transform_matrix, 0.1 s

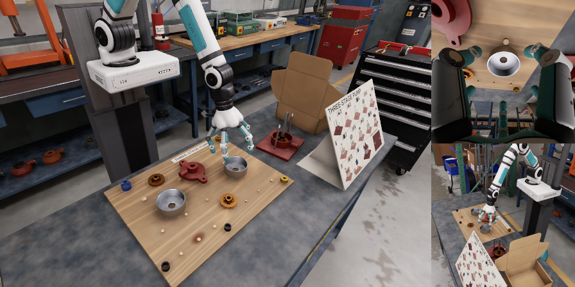R 590 121 117, 25 6 -97, 66 72 21, 122, tips 0 -69 146, 66 -22 147, 41 56 147, -40 56 147, -66 -22 147. Base. Camera 1030 -377 609, -59 56 -59, 68 73 1
matrix: -0.705 0.665 0.246 0.590 0.695 0.716 0.058 0.121 -0.138 0.212 -0.968 0.117; gripper: 0.122; thumb: 0.000 -0.069 0.146; index: 0.066 -0.022 0.147; middle: 0.041 0.056 0.147; ring: -0.040 0.056 0.147; little: -0.066 -0.022 0.147
base: 0.000 0.000 0.000

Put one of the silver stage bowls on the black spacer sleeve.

matrix: -0.707 0.668 0.233 0.591 0.695 0.717 0.053 0.122 -0.131 0.199 -0.971 0.114; gripper: 0.121; thumb: 0.000 -0.066 0.146; index: 0.065 -0.021 0.147; ring: -0.040 0.055 0.147; little: -0.065 -0.021 0.147
